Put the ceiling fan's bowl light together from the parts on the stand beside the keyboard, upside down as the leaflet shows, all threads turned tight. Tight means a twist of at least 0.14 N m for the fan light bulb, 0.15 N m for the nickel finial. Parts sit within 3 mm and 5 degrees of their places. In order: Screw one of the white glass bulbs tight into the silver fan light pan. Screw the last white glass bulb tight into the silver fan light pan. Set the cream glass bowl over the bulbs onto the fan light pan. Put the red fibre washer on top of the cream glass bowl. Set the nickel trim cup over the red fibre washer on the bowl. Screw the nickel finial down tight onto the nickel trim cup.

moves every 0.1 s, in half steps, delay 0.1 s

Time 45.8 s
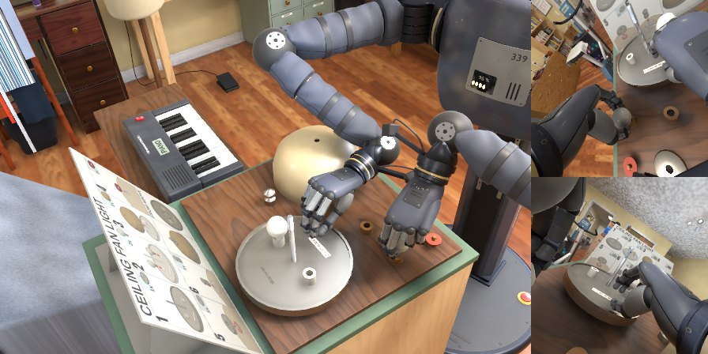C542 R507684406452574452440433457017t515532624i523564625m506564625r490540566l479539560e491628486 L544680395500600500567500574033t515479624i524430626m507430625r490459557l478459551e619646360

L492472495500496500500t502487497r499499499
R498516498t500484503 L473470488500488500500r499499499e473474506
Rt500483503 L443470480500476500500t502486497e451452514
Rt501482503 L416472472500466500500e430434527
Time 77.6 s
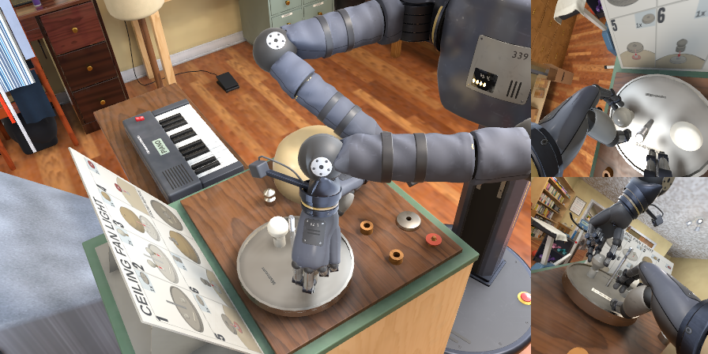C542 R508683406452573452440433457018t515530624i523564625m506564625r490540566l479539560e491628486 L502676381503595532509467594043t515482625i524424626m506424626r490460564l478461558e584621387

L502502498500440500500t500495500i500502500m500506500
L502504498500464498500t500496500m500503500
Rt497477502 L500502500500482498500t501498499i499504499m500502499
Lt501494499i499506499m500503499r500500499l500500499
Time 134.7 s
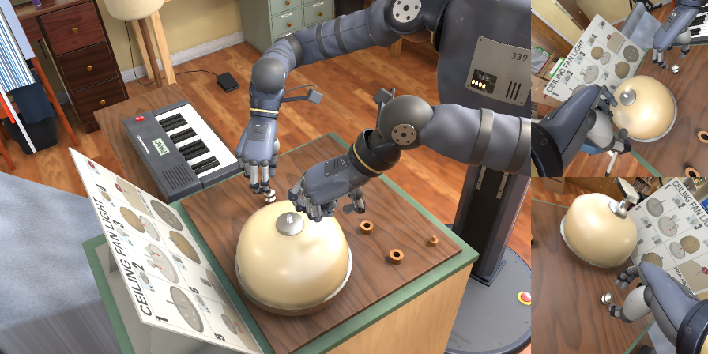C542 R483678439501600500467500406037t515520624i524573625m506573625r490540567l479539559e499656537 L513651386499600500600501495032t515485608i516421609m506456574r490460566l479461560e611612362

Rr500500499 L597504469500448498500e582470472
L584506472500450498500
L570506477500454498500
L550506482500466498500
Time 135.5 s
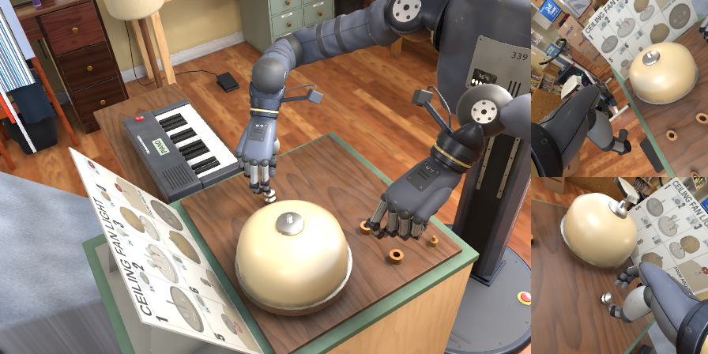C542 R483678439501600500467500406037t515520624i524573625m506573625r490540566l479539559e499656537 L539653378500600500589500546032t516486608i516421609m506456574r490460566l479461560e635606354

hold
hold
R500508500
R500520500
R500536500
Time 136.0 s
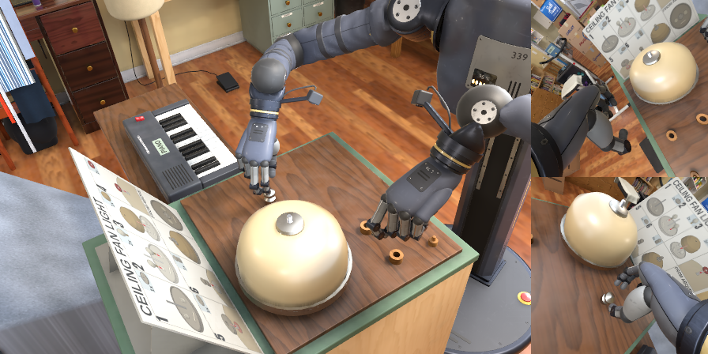C542 R483680439501600500467500406037t515520624i524573625m506573625r490540566l479539559e500656537 L539653377500600500589500546032t516486608i516421609m506456574r490460566l479461560e634606354

R500548500
R500548500
R500542500t500503500i500496500m500497500
R500528500t500504500i500495500m500496500
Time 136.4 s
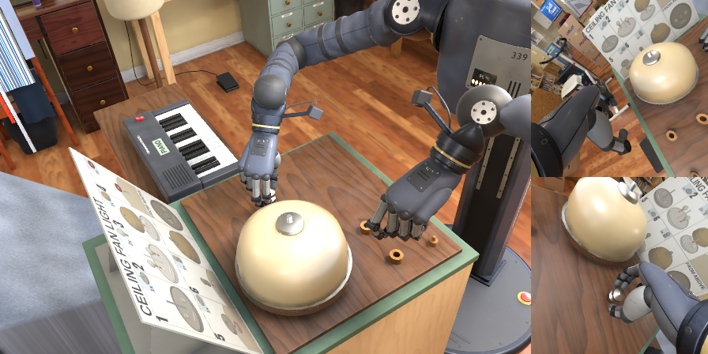C542 R483690439501600500467500406036t515521624i524572626m506573625r490540566l479539559e502659539 L539653377500600500589500546032t516486608i516421609m506456574r490460566l479461560e634606354

R500514500i500495500m500496500
R500506500t500504501i500495500m500496501
Ri500495500m500496501
Rt500504500i500494500m500495500
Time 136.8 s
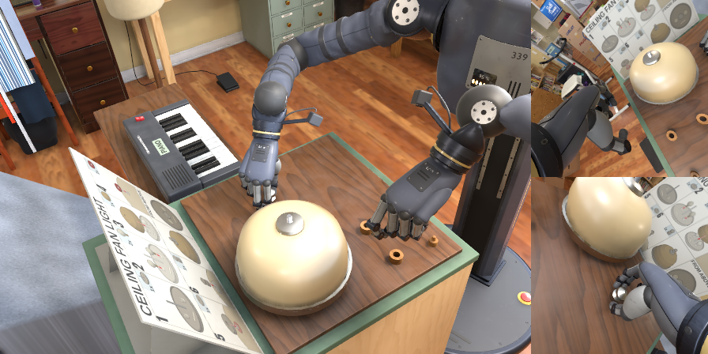C542 R483692439500600500467500406026t515525625i524565626m506568626r490540566l479539559e502660539 L539653377500600500589500546032t516486608i516421609m506456574r490460566l479461560e634606354

Rt500506500i500494500m500494500
Rt500506500i500494500m500494500
Rt500501500i500499500m500494500
Rt500500499m500494499
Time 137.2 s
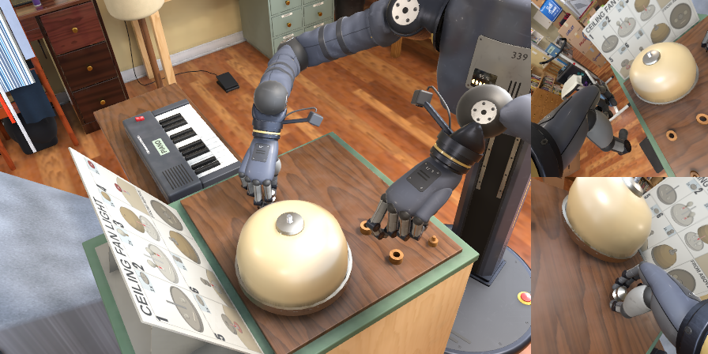C542 R483692439500600500467500406019t515528625i524562626m506562626r490540566l479539559e502660539 L539653378500600500589500546032t516486608i516421609m506456574r490460566l479461560e634606354

Rt501509498i499494498m500497498
Rt501516496i499491498m500496498r500500497l500500498
Rt502521494i498490497m500494497 L500498502
Rr500500497l500500497
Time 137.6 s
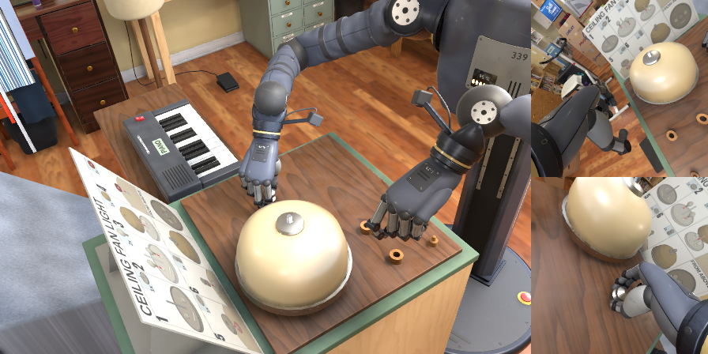C542 R483692439500600500467500406017t515529625i524561626m507561626r490540564l479540558e502660539 L539653378500600500589500546032t516486608i516421609m506456574r490460566l479461560e634606354

Ri498489496m499492496r500500497
Rt502517495r500500497l501500498
Rr500500497l501501498
L500500500
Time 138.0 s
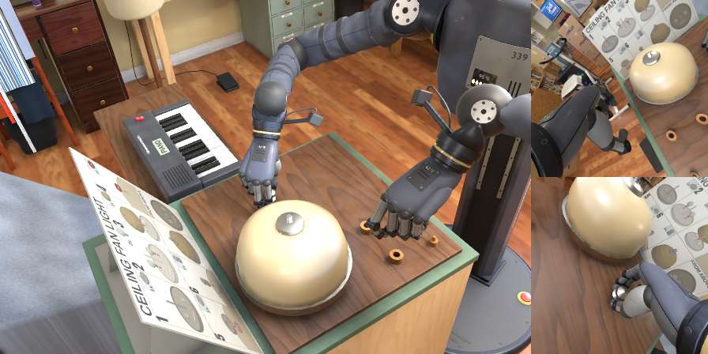C542 R483692439500600500467500406016t515530625i524561626m506560625r491540560l479540554e502660539 L539653378500600500589500546032t516486608i516421609m506456574r490460566l479461560e634606354

R502500502t502518495r500500497l500500498
R502488502
R500474498500496500500m500494498r499501498l500500498
R501448488498488500500t502513497i499492498m500496499
R506426478500478500500l500501499
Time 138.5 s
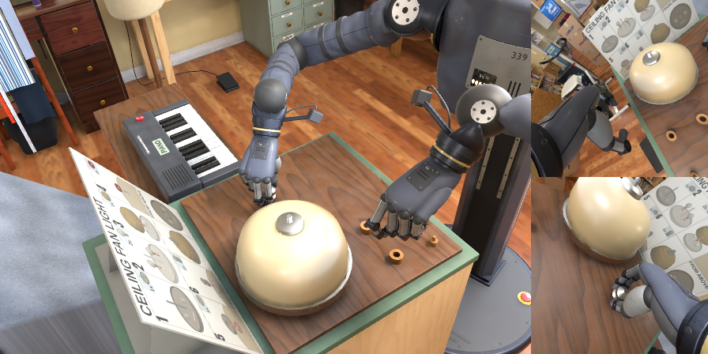C542 R483688438501600500469500405016t514530625i524561626m506561625r490540558l479540552e501658537 L539653378500600500589500546032t516486608i516421609m506456574r490460566l479461560e634606354

R511412463500468500500m500495498r500501499l500501499
R514408445500458500500i498491497
R517412433500452500500
R520418425500448500500r500502499
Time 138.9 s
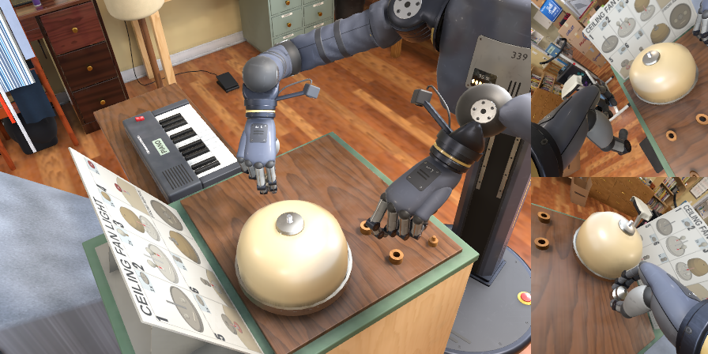C542 R485669429500600500495500400016t515529625i525561626m506561625r490541557l478541551e495655520 L539653378500600500589500546032t516486608i516421609m506456574r490460566l479461560e634606354

R522424417500444500500t502515496i498491497
R523430413498444500500t502517495i498490497m500494497
R523442409498446500500t503518494i498489496m500493497
R523454409500450500500
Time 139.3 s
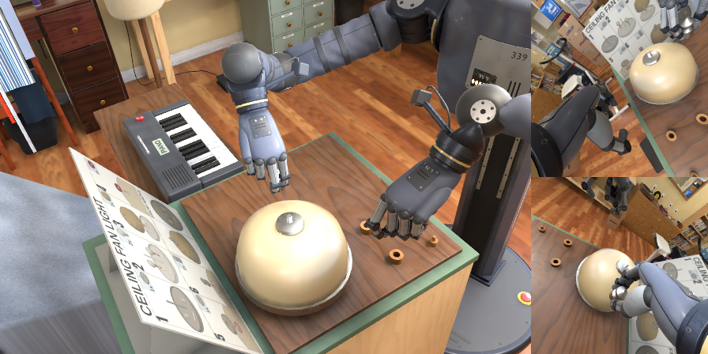C542 R490653411501600500536500407016t515529625i525561626m506560625r490543556l478541551e493647493 L539653378500600500589500546032t516486608i516421609m506456574r490460566l479461560e634606354

R522472419500456502500
R519490433498462502500
R511506459498474500500
R505516482500484500500
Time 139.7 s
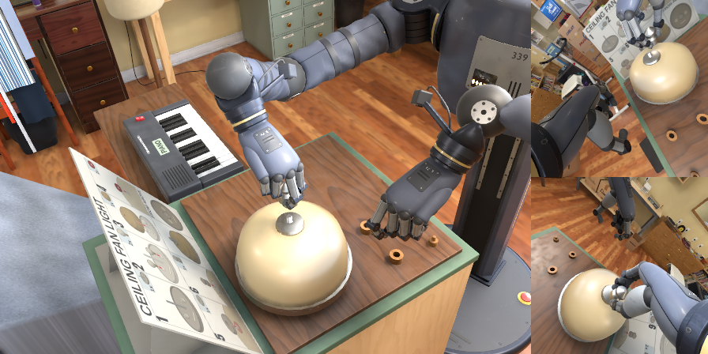C542 R494649394500600500563500423016t515530624i525561626m506560625r490543556l478541551e497640475 L539653377500600500589500546032t516486608i516421609m506456574r490460566l479461560e634606354

R500514496500492500500
Rt502513496i498491497m500496498
hold
hold
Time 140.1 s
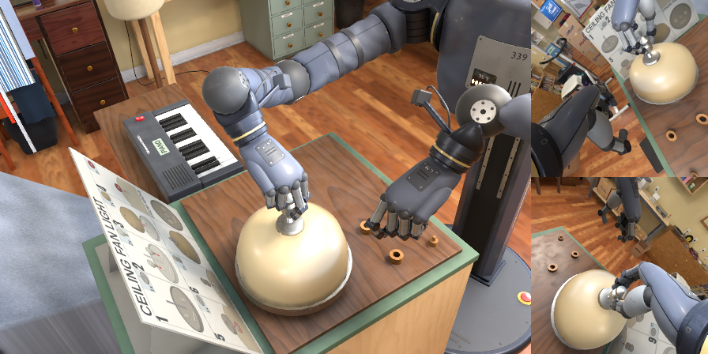C542 R494651393501600500567500426016t515529624i525561626m507561625r490543556l478541551e497640474 L539653378500600500589500546032t516486608i516421609m506456574r490460566l479461560e634606354

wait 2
R500500500
R500502498
R500504498
R500508498
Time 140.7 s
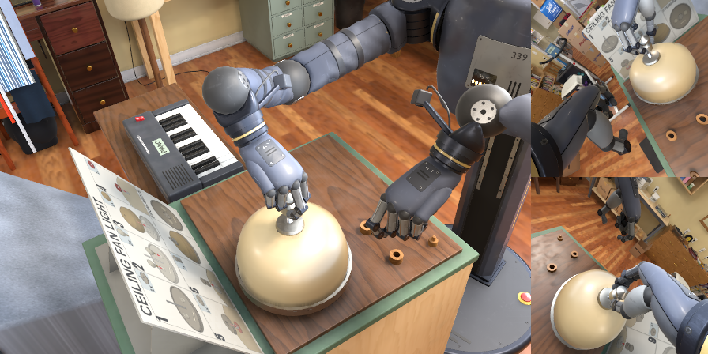C542 R494651393501600500567500426016t515529624i525561626m507561625r490543556l478541551e497640473 L539653378500600500589500546032t516486608i516421609m506456574r490460566l479461560e634606354

R500512500
R502514500
R500512500
R500508500
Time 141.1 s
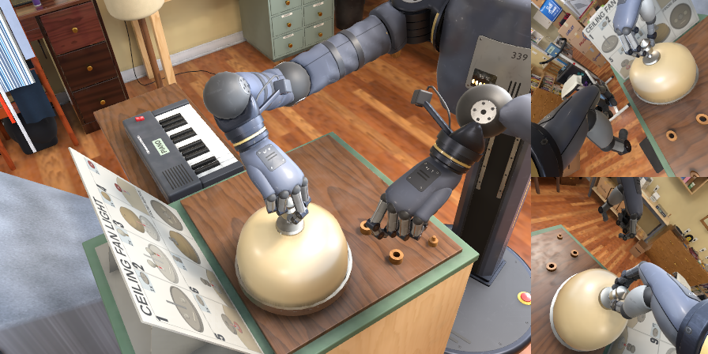C542 R494654393501600500567500426016t515529624i525561626m507561625r490543556l478541551e497642474 L539653378500600500589500546032t516486608i516421609m506456574r490460566l479461560e634606354

hold
hold
hold
Rt503514497
hold
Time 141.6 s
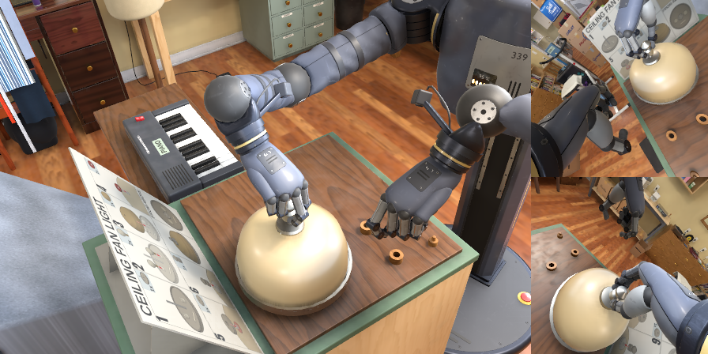C542 R494655393501600500567500426016t515529624i525561626m507561625r490543556l478541551e497642474 L539653378500600500589500546032t516486608i516421609m506456574r490460566l479461560e634606354

hold
R500504500
R500508500500504500500t502512497m499497499
R500508502500526500500
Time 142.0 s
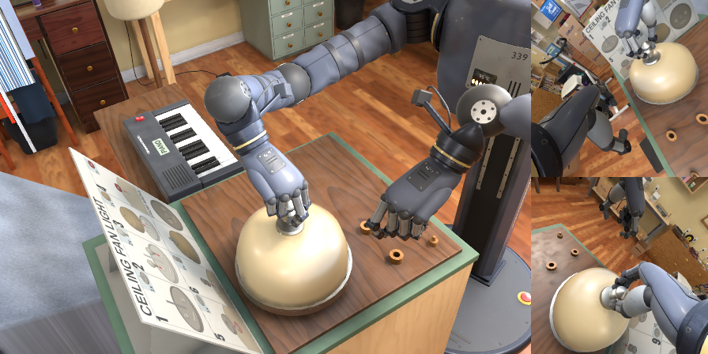C542 R494656393501600500566500425017t515529625i525561626m507561625r490543556l478541551e497643474 L539653378500600500589500546032t516486608i516421609m506456574r490460566l479461560e634606354

R500502502500554500500i498492497
R500502502500580500500t503512497i497491497
R500502502502596500500t504514496m500496498
R502502500500600500500i498490497m500495498
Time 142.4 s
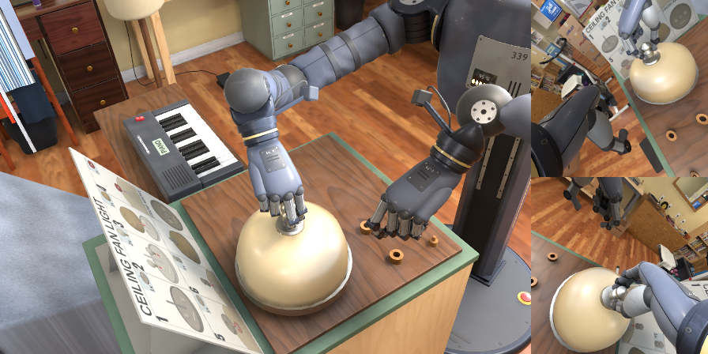C542 R494656393501600500527500404017t515529625i524561626m506561625r490543556l478541551e496647481 L539653378500600500589500546032t516486608i516421609m506456574r490460566l479461560e634606354

R502504500500602502500
R502502500500602500500
R502502500502602500500
R502502500502602500500
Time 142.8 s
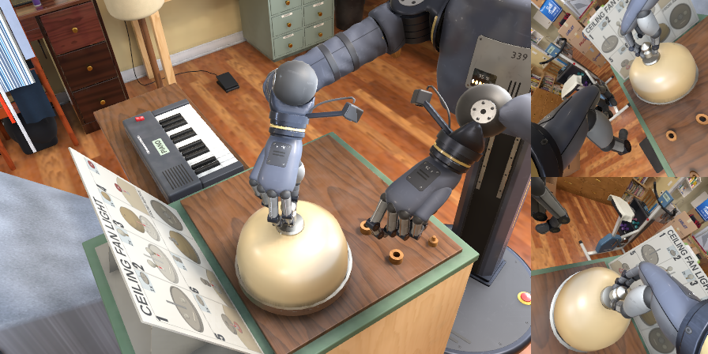C542 R494656393501600500445500416016t515530625i525561626m506561625r490543556l478541551e496649482 L539653378500600500589500546032t516486608i516421609m506456574r490460566l479461560e634606354

R502502500502600500500
R502502498502588500500e522484442
R504502498502578500500e509456457
R504502498502572500500e492404471
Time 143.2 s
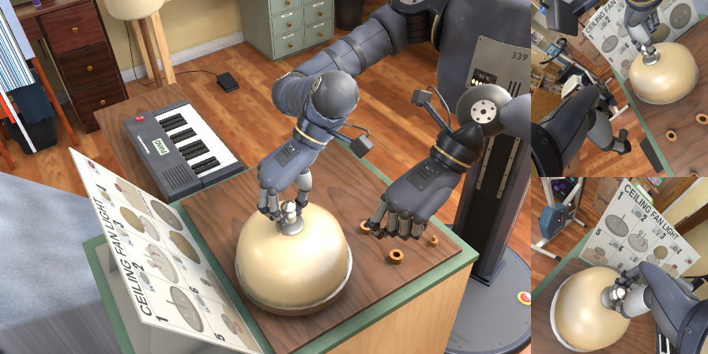C542 R494656393501600499405500469016t515530625i525561626m506561625r490543556l478541551e499644471 L539653378500600500589500546032t516486608i516421609m506456574r490460566l479461560e634606354

R504502496504574500500e494368471
R502502498504580500500t504513497m500495499e511362465 L502500498e500500500
R502502498502578500500t502506499i499495499m500498500e527382460 Le502496500
R500500498500572498500t500499500i500501500m500500499e535410461
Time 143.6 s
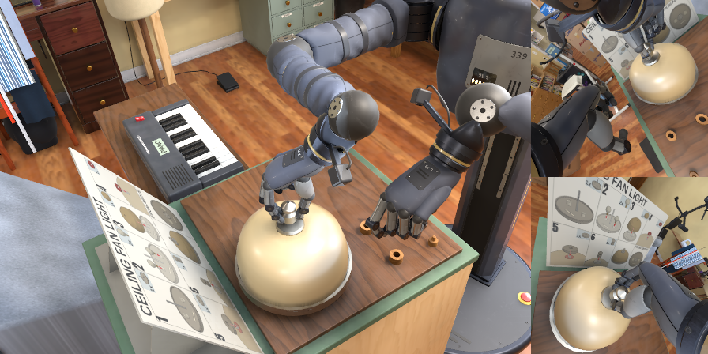C542 R495656393500600499402500518016t514530625i525561626m506561625r490543556l478541551e499623467 L539653378500600500589500546032t516486608i516421609m506456574r490460566l479461560e634606354

R500500500500534496500t500498500i500502500m500501500e523430482
R498498500499478492500t501497500i500503500m500502500e498436522
R496496502499434488500t501496500i500503500m500503500e474456558
R496496504499408484500t501494500i500508500m500507500r500499502l500499501e460484575
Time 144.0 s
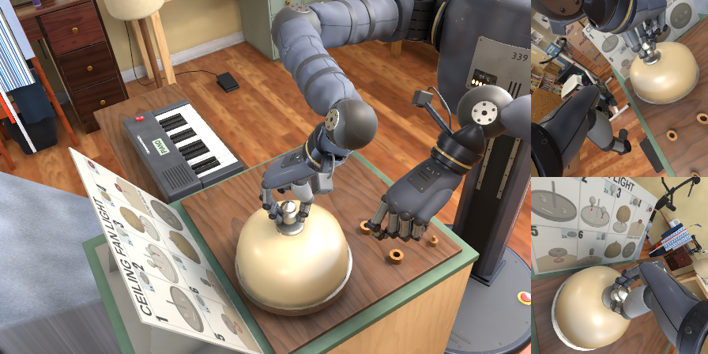C542 R494656392504600499403504525022t514527625i525564626m506564626r490543556l478541551e503607464 L539653377500600500589500546032t516486608i516421609m506456574r490460566l479461560e635605354

R498498502501398482500t500497499i499506499m500506499r500499504l500499503
R496496498503394482500t500499500m500504500r500497505l501497504
R496496494507394482500r500499506l501499505
R500496494509396485500 L500500500
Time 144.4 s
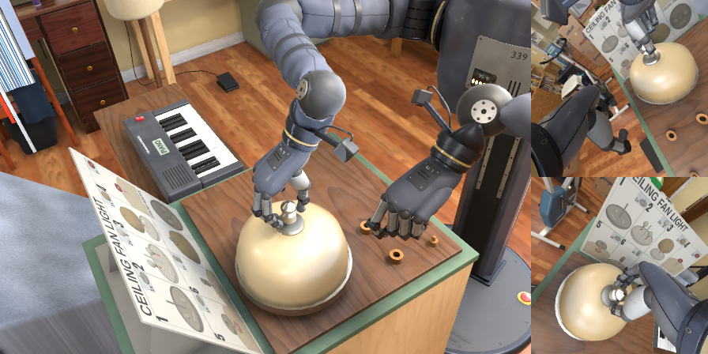C542 R494656393515598511419518444032t514523624i524570625m506570625r490540561l479539555e494608482 L539653378500600500589500546032t516486608i516421609m506456574r490460566l479461560e635605354

R502496496511396489500r500501503l500500503
R502496496513394491500r500500502
R502496496515394493500i500499500l500500502 L500500500
R504498494516394497500t501502500m500499500r500499502e517504459
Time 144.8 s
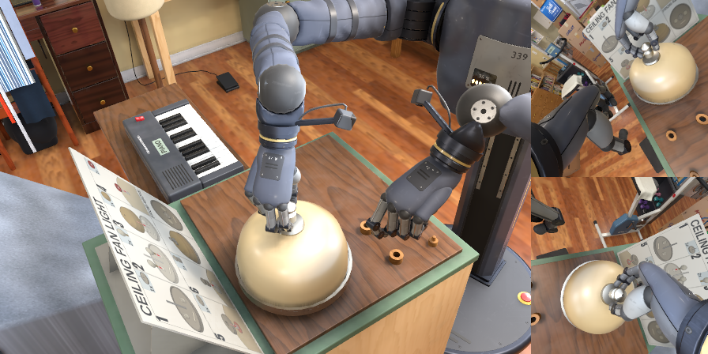C542 R494655393508596528474529408032t514523625i524570625m506571625r490541565l479539558e493612482 L539652378500600500589500546032t516486608i516421609m506456574r490460566l479461560e634605354

R506498496514402501500t501506500i500496500m500495500
R508496499512412503500i500496500m500495500
R506498500510432503500t500501500i500496500m500495500
R504498500506458502500i500495500m500495499
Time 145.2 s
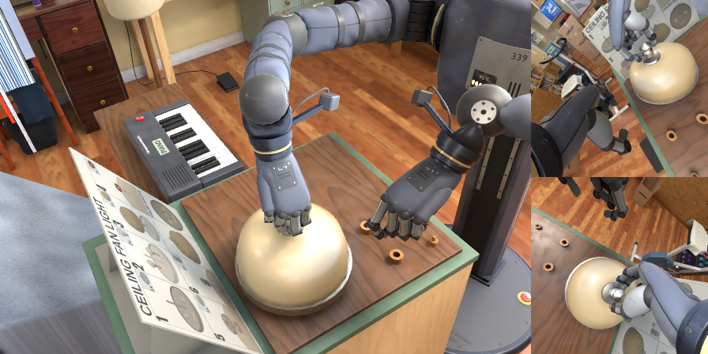C542 R495654392485592535538538416025t516526625i524567625m506566626r490540566l479539559e497613473 L539653378500600500589500546032t516486608i516421609m506456574r490460566l479461560e634606354

Rm500495500
R500500498502508502500t499503499i499500500m500499500
R498500500502536500500t500508498i500499499m500498499r500500499 L502500500
R494500502500564500500t501513497i500497499m500497498r500500497l500500498
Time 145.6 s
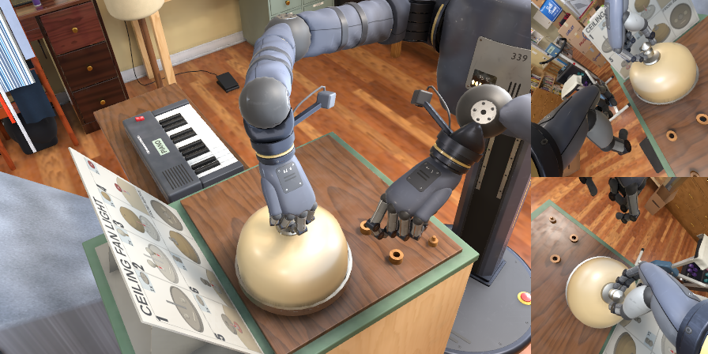C542 R495654392482591536542540419025t515524625i523564625m506564626r490540566l479539559e498613470 L539653378500600500589500546032t516486608i516421609m506456574r490460566l479461560e634606354

R492498499500588500500t502515497i500495499m500495498l501500497e493484519 L500500500
R492498499500602502500i499495499m500493497r500500497e493480518
R494500502500608502500t502512497r500500497l501501497e495480516
R494500502500612500500r500500497
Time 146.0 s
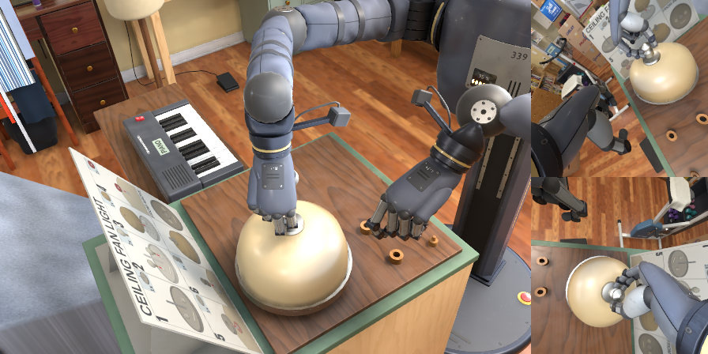C542 R494654393512592538473540412022t515527625i524564625m506565625r490540562l479539556e496610474 L539653378500600500589500546032t516486608i516421609m506456574r490460566l479461560e635605354

R494500504502612498500t502510498i499496499m500494498r500500497l500500498 L500500500
R494498504502612500500t503509498m500495498r500500497l500500498
R496498506502612500500t503511498m500494498l500500498e506480496
R498498506500612500500t503513497i499496499r499501498l500501498
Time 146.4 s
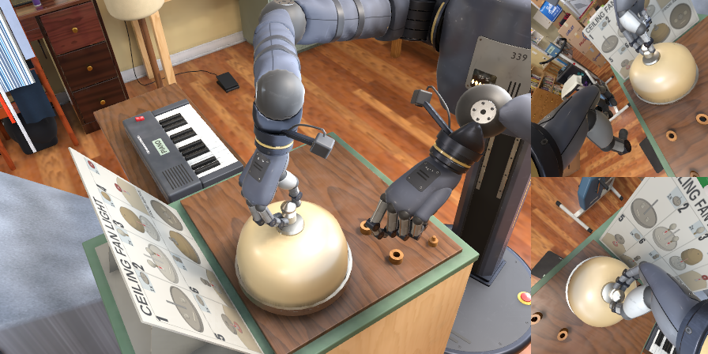C542 R494654393535591521422541453023t515526625i524564625m506564625r491540559l479540554e496608475 L539653378500600500589500546032t516486608i516421609m506456574r490460566l479461560e634606354

R498498506502612500500m500494498l500501498
R500498506502612500500r500501499e511490483 L500500500
R502498506502612500500r500501499l500501499
R502498506500612498500
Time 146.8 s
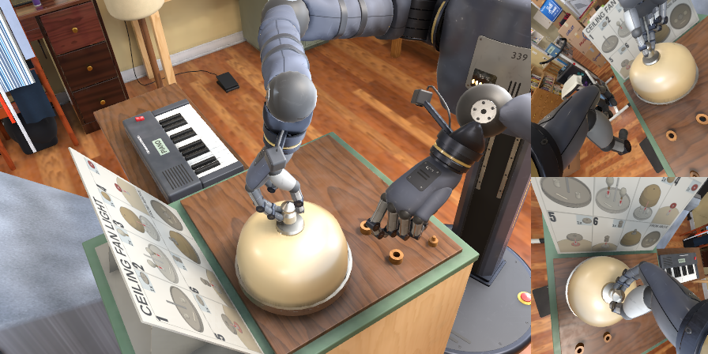C542 R494654393537591484416540536022t515527625i524564625m506564625r490541557l478541551e498605473 L539652378500600500589500546032t516486608i516421609m506456574r490460566l479461560e634605354

R502498504500602498500e511496481
R502498504500584498500t504512497r500501499
R500498502500538500500t502506499i500498499m500497499
R496498498500478498500t500499500i500501500m500501500r500499500
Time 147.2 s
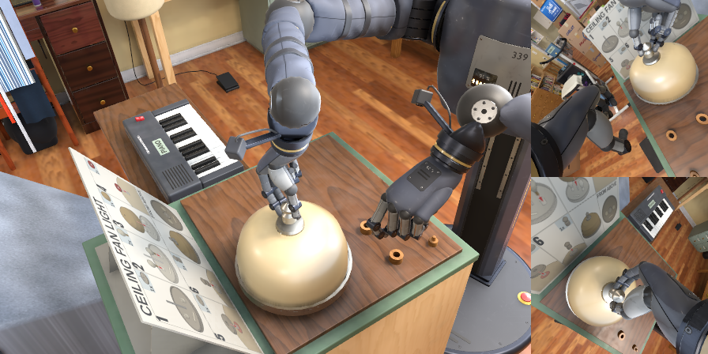C542 R494654393523591467448540575023t515527625i524564625m506564625r490542556l478542551e500605470 L539653377500600500589500546032t516486608i516421609m506456574r490460566l479461560e634605354

R492498495500430498500t500498500i500502500m500502500r500499501
R492500493500402498500t499497500i500503500m500503500e491502517
R496500494500390498500t499497500i500504500m500504500e491500519
R500500494498388500500
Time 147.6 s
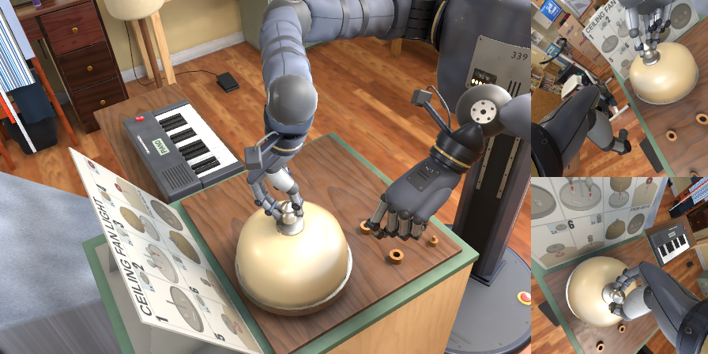C542 R494654393539591488413541528030t515523625i524567625m506568626r490541557l478542551e498605472 L539653378500600500589500546032t516486608i516421609m506456574r490460566l479461560e634605354

R501500492498388500500
R503500492500388500500i500501500m500501500r500500502l500499501e493508512
R503500492500390500500t501501500r500499504l500500503e495506508
R505498492498390500500l500499503e496510504
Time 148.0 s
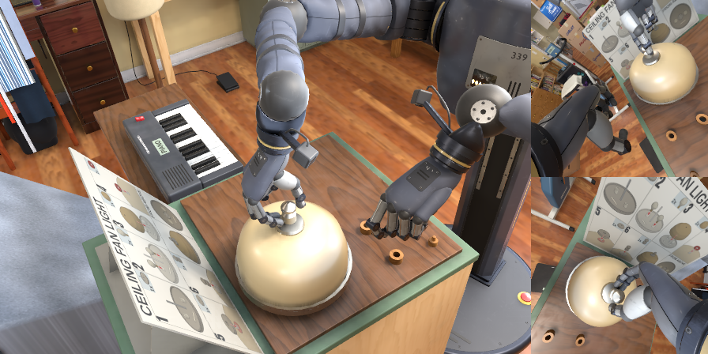C542 R494654393536591521421541455033t514522625i524569625m506570626r490541559l478541552e497607475 L539653378500600500589500546032t516486608i516421609m506456574r490460566l479461560e634605354

R508500495498388500500r500501504l501498506e496516500
R508500497500388500500r500501504e500516496
R508500499500388500500r500500504e501518490
R508500499498390500500t500503500m500499500r500499503l500500502e503514488
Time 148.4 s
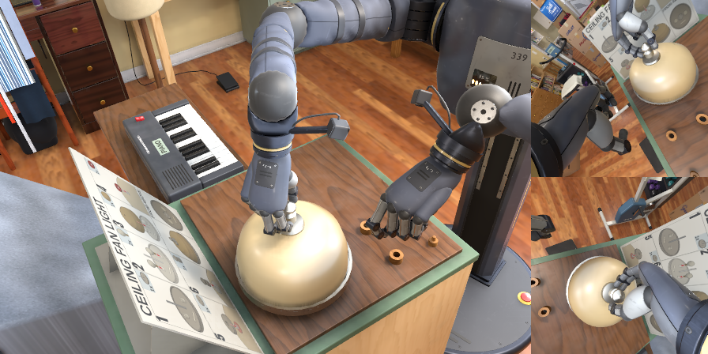C542 R494654392509591540481541411032t515523625i524570625m506570626r490541564l479539558e497610473 L539652378500600500589500546032t516486608i516421609m506456574r490460566l479461560e634605354

R508502501498396500500t500507500i500495500m500494500
R506500502500408500500
R504500502500430500500t500501499i500495500m500494499
R504500500500454500500i500495500m500499499
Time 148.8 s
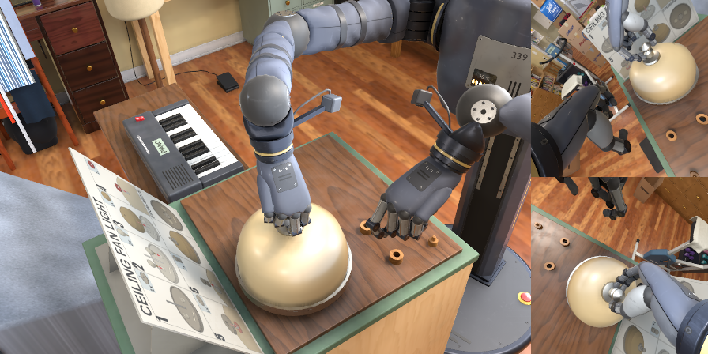C542 R495654392482591536541540418024t516526625i524565625m506565626r490540566l479539559e498613470 L539653378500600500589500546032t516486608i516421609m506456574r490460566l479461560e634605354

R502500500500476500500t499503499i500499500m500499499
Rt500509498i500499499m500498499
Rt500514498i499498499m500496499r500500497l500500498
Rt500513497i499496499m500495499l501500497
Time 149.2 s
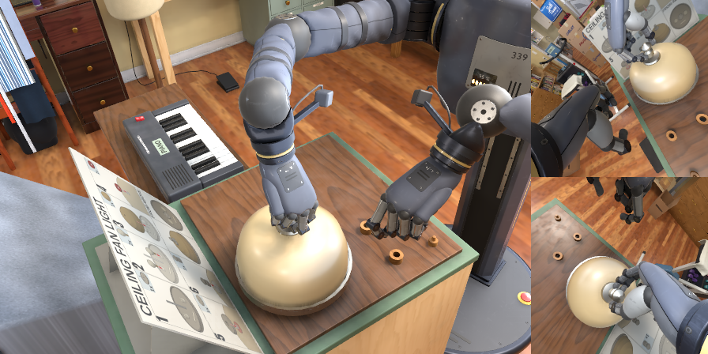C542 R495654392478592534550540423023t516526624i524565625m506565625r490540566l479539559e498613470 L539653378500600500589500546032t516486608i516421609m506456574r490460566l479461560e634605354

Rr500500497
R500500500500506500500t501512497m500494498r500500497l501501497
R500500500500516500500
R498500498502538500500r500500497l500500498
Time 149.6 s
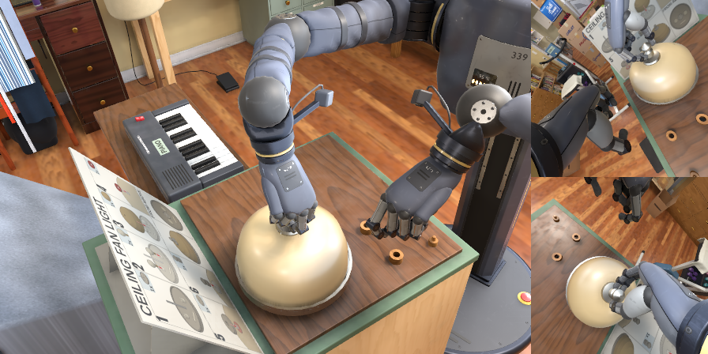C542 R495654392481592535545540420022t515527625i524564625m506565625r491540561l479540555e498613470 L539653378500600500589500546032t516486608i516421609m506456574r490460566l479461560e634605354

R496500498502564500500r500500497l500500498e497486512
R494500500502586500500t501513497i499496499m500493498l500500498
R492500499502602500500r499501498l500501498
R492500501502610500500l500501498
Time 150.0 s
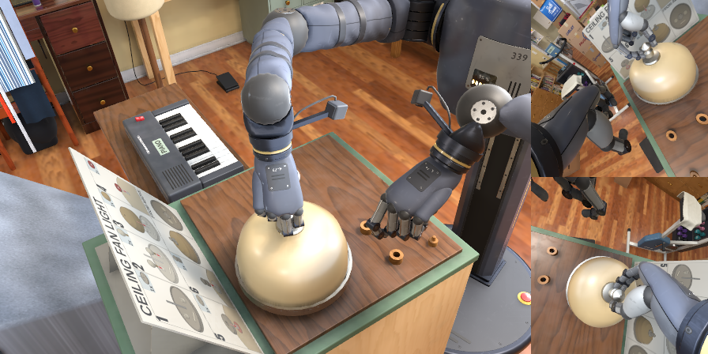C542 R494654392500591541502541409023t515527625i523564625m506565625r491540558l479540553e497611472 L539653378500600500589500546032t516486608i516421609m506456574r490460566l479461560e634606354

R492500503500612502500r500501498e497478514
R494500504502612502500
R494500506502612500500
R496500506500612498500r499502499l500501499
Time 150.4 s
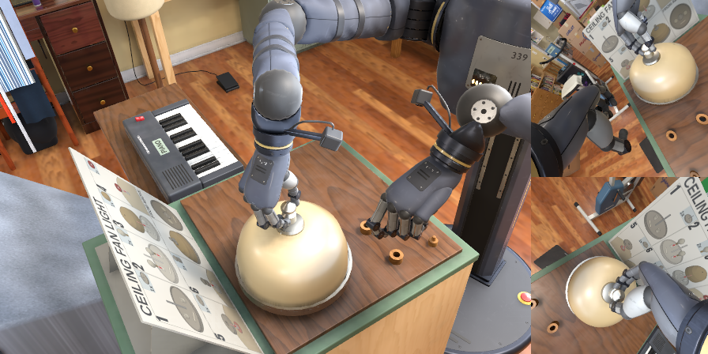C542 R494654393530591528433541438022t515527625i523564625m506565626r490541557l479541551e496608475 L539652378500600500589500546032t516486608i516421609m506456574r490460566l479461560e634605354

R495500508500612498500e506482494
R497500508502612500500
R499500508502612500500
R502500506502612498500
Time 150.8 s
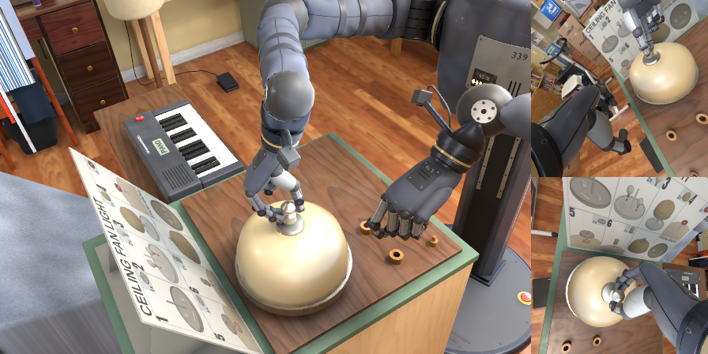C542 R494654393540592496409540508022t515527625i523564625m506564626r490543556l478542550e497605475 L539652378500600500589500546032t516486608i516421609m506456574r490460566l479461560e634605354

R502500506500610498500e512496479
R504500506500600498500
R504500504500586498500t503513497m500493497
R500500502500540498500t501506499i500498500m500497499
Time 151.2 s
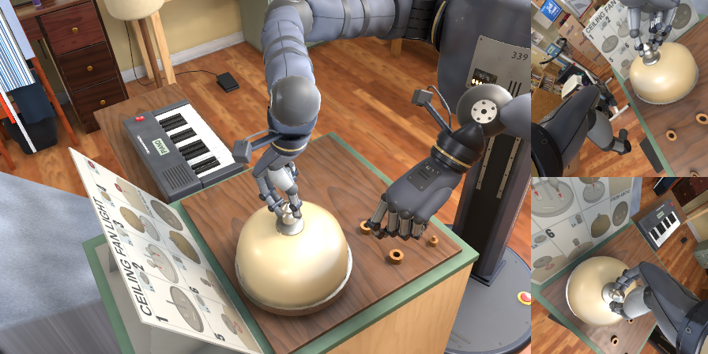C542 R494654393524591467446541574022t515527625i523564625m506564626r490543556l478542550e500605470 L539653377500600500589500546032t516486608i516421609m506456574r490460566l479461560e634605354

R496500498500478498500t500499500i500501500m500501500
R494500496500428498500t500498500i500502500m500502500e495496512
R494500494500402498500t500497500i500503500m500503500
R496500494498392500500t499497500i500504500m500504500
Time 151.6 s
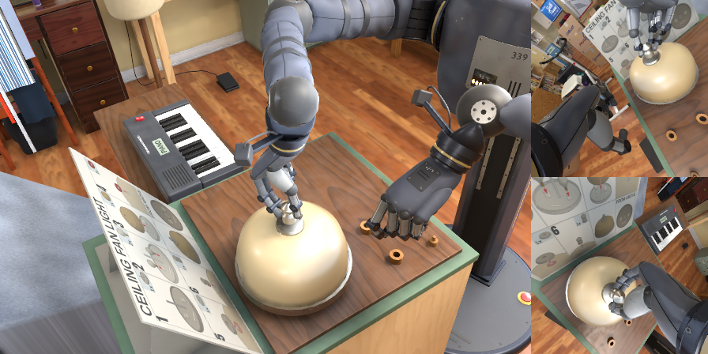C542 R494654393536591480421541546027t515524625i523566625m506566625r490543556l478542550e499605472 L539653378500600500589500546032t516486608i516421609m506456574r490460566l479461560e634605354

R499500492498388500500t499497500m500504500e489504519
R501500492500388500500e491506515
R503498492500388500500t500500499i500501500r500499502l500499502e493508512
R505500492500388500500t500502500i500501500r500499504l500499503e493514508
